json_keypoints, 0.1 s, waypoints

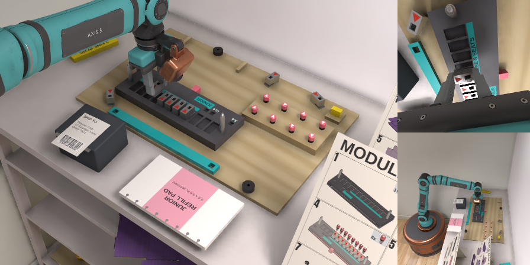R 779 -39 897, -1 -7 -100, 100 -10 0, 34. Camera -61 -721 1820, 59 39 -71, 55 -84 -1
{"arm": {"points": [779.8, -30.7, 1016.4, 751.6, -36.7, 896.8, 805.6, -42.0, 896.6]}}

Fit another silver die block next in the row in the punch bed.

{"arm": {"points": [779.9, -30.8, 999.3, 755.4, -37.5, 879.7, 801.6, -41.9, 879.5]}}
